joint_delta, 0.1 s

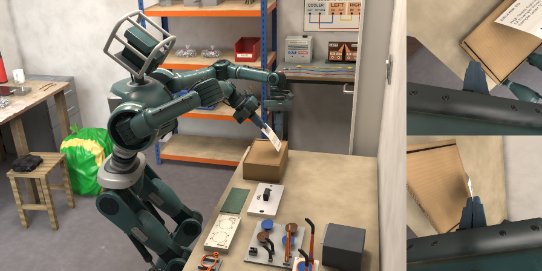R joints 116 1 -109 97 -110 82 20, 508 42 187, 70 -13 -71, 69 -14 71, 0. L joints 95 36 -93 73 109 -78 -29, 567 162 129, 2 -34 -94, -90 -41 13, 0. Torso joints 322. Base. Camera 542 -1665 940, -15 90 -42, 99 14 -6

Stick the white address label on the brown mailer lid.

R500501500499500500499500 L500500500500500500500504 B500500500
